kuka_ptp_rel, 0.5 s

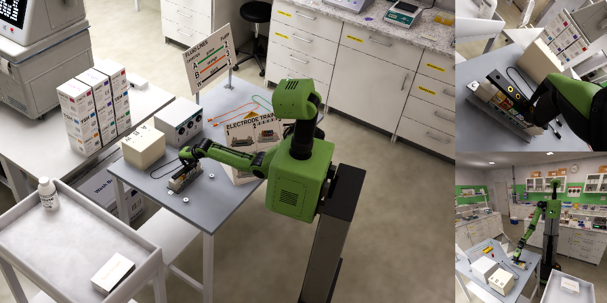R joints 24 16 61 -48 7, 613 -350 959, 0 -18 -98, 98 -21 4, 7, tips 15 31 124, 16 63 125, 7 44 69, -10 40 61. Torso joints 940. Base. Camera -136 1118 2586, 26 -68 -68, -92 -38 3

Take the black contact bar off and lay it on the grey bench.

PTP_REL {A1 -0.33, A2 0.32, A3 3.50, A4 -3.49, A5 -0.13}
GRIP(0.0)
SET_middle({middle_x 0.1, middle_y 0.1, middle_z -4.4})
SET_ring({ring_x 0.0, ring_y 1.0, ring_z -3.2})
